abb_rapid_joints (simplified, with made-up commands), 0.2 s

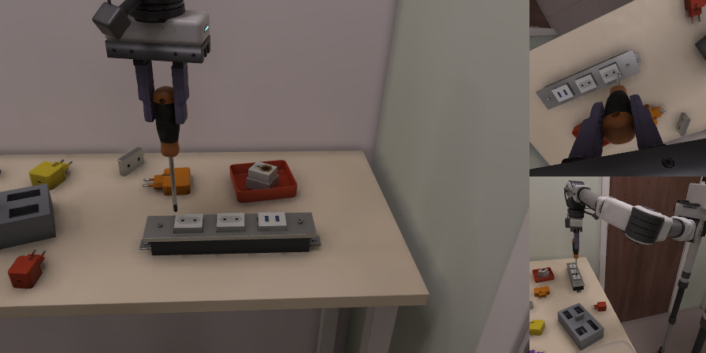R joints -55 99 79 107 79 98 115, 712 3 217, 1 1 -100, -19 98 1, 28. Torso joints 549. Base. Camera 208 -280 474, 81 24 -53, 30 -95 2
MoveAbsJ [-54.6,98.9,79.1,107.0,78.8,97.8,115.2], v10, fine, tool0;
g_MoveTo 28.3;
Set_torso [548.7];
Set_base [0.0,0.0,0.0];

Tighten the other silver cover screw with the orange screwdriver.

MoveAbsJ [-52.1,101.1,80.9,105.4,77.1,95.6,85.5], v100, fine, tool0;
g_MoveTo 18.7;
Set_base [0.2,0.0,0.0];
